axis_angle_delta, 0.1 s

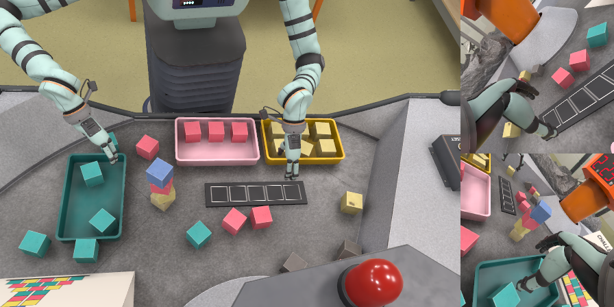R 469 -340 169, 0 1 -100, 84 54 0, 68, tips 13 -1 105, 18 80 106, 3 80 105. L 585 145 139, -1 1 -100, -100 3 1, 68, tips 13 1 105, 18 -79 105, 4 -80 105. Base. Camera 1037 -256 1031, -49 24 -84, 25 96 13

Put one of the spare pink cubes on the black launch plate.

right position: -0.8 -2.9 -3.7; rotation: -0.06 0.01 -1.00 10.5; gripper: 6.8; thumb: 0.0 0.0 0.0; index: 0.0 0.0 0.0; middle: 0.0 0.0 0.0
left position: 5.2 -4.1 -2.0; rotation: -0.30 -0.90 -0.32 1.0; gripper: 6.8; thumb: 0.0 0.0 0.0; index: 0.0 0.0 0.0; middle: 0.0 0.0 0.0
base: 0.0 0.0 0.0
